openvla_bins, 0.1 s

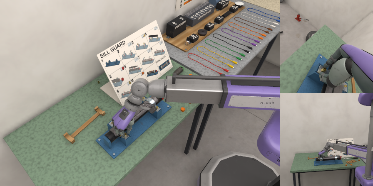R -63 179 974, 2 66 75, -71 54 -45, 2, tips 15 32 123, 16 62 122, 7 36 87, -9 31 79, -18 33 70. Base. Camera 929, -2 -66 -75

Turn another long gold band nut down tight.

128 128 128 128 128 128 5 128 128 128 128 128 128 128 128 128 128 128 128 128 128 128 128 128 128
